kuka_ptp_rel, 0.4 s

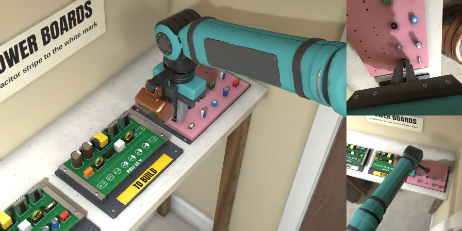R joints 3 10 102 0 68 -101, 739 -40 14, 0 0 -100, -99 -14 0, 9. Camera 173 539 873, 48 -48 -73, -68 -73 3

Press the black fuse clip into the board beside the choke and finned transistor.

PTP_REL {A1 -1.02, A2 -0.26, A3 -1.42, A4 0.00, A5 1.67, A6 1.02}
GRIP(0.0)
